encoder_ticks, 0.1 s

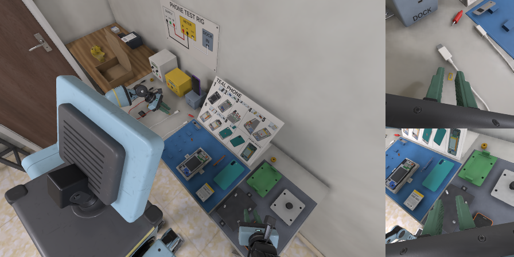R joints 89 111 -65 137 -75 43 -10, 370 -370 208, 58 40 -71, 57 -82 0, 22. L joints 88 55 -78 74 -68 54 -57, 608 322 32, 31 -56 -77, -88 -47 -2, 20. Torso joints 460. Base. Camera 191 -296 945, 38 37 -85, 64 -77 -5
3056,3307,1312,3611,1200,2542,1940,22,3052,2675,1165,2894,1272,2666,1405,20,460,0,0,2048

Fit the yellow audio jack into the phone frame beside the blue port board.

3055,3306,1312,3610,1199,2543,1940,22,3050,2672,1164,2893,1270,2663,1406,17,460,0,0,2048
